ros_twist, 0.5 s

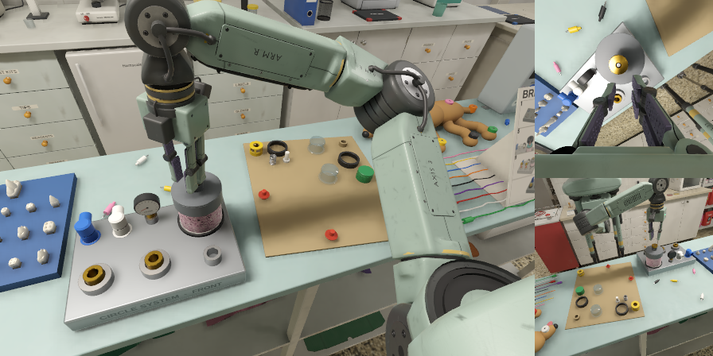R 579 268 206, 0 1 -100, -63 -77 -1, 26. Base. Camera 192 255 558, 68 -24 -69, -28 -96 5

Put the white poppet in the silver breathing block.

twist: {linear: {x: 0.146, y: -0.193, z: -0.019}, angular: {x: 0.00, y: 0.00, z: 0.00}}
gripper: {position: 0.026}
cmd_vel: {linear: {x: 0.000, y: 0.000}, angular: {z: 0.000}}
